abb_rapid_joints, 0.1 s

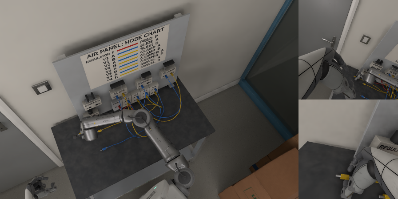R joints 98 30 -95 69 -112 59 -73, 773 10 13, 15 30 -94, 86 -50 -2, 14, tips 16 29 122, 18 72 123, 6 47 80, -11 43 71. L joints 99 110 -61 108 -53 60 -115, 463 279 448, 15 -80 -59, -97 -24 8, 13, tips 16 -30 122, 18 -72 123, 7 -47 80, -11 -43 71. Torso joints 526. Base. Camera 10 137 1598, 36 -35 -87, -67 -75 2
T_ROB_R: MoveAbsJ [97.5,30.4,-95.2,68.6,-112.1,59.4,-73.1], vmax, fine, tool0;
T_ROB_R: g_MoveTo 13.7;
T_ROB_R: Set_thumb [16.2,29.5,122.2];
T_ROB_R: Set_index [18.1,71.8,123.2];
T_ROB_R: Set_middle [6.3,46.9,79.7];
T_ROB_R: Set_ring [-10.7,43.4,71.0];
T_ROB_L: MoveAbsJ [99.2,110.1,-61.1,108.4,-52.9,60.1,-115.4], vmax, fine, tool0;
T_ROB_L: g_MoveTo 13.1;
T_ROB_L: Set_thumb [16.2,-29.9,122.5];
T_ROB_L: Set_index [18.1,-71.6,123.4];
T_ROB_L: Set_middle [7.0,-46.8,79.8];
T_ROB_L: Set_ring [-10.9,-43.4,71.0];
Set_torso [525.7];
Set_base [0.0,0.0,0.0];

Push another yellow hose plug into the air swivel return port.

T_ROB_R: MoveAbsJ [96.9,29.4,-95.5,67.9,-113.2,59.0,-71.9], vmax, fine, tool0;
T_ROB_R: g_MoveTo 13.2;
T_ROB_R: Set_thumb [16.2,29.8,122.0];
T_ROB_R: Set_index [17.6,72.0,123.2];
T_ROB_R: Set_middle [6.2,47.5,79.5];
T_ROB_R: Set_ring [-10.7,43.4,71.1];
T_ROB_L: g_MoveTo 13.0;
T_ROB_L: Set_thumb [16.5,-29.8,122.5];
T_ROB_L: Set_middle [7.0,-46.9,79.3];
T_ROB_L: Set_ring [-11.0,-44.2,70.5];
Set_base [0.2,-0.1,0.0];
